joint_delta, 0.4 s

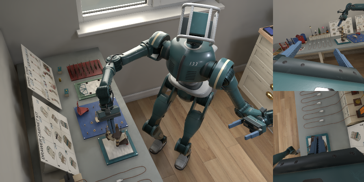R joints 88 22 -71 56 -87 75 -28, 658 -92 232, 27 46 -84, 86 -50 0, 3. L joints -17 29 69 123 112 -79 115, 319 435 287, 86 -51 -7, -49 -77 -41, 110. Torso joints 371. Base. Camera 1294 454 1411, -58 -38 -73, -58 82 4

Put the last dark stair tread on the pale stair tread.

R490504500508498489499502 B500500500
